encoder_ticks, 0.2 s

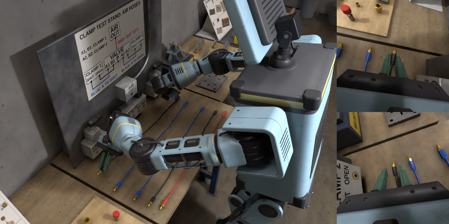R joints 81 11 -98 49 55 -100 -40, 549 -255 45, -7 -66 -75, -100 10 0, 31. L joints 78 24 -86 61 42 -101 -51, 557 334 66, 0 66 -75, 100 -1 -1, 14. Torso joints 499. Base. Camera -71 878 1082, 38 -64 -67, -86 -51 1
2974,2168,936,2603,2668,915,1591,31,2935,2319,1070,2743,2523,897,1471,14,499,0,0,2048

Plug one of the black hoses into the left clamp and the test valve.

2953,2151,934,2560,2659,940,1584,31,2935,2319,1070,2743,2522,897,1471,0,499,0,0,2048
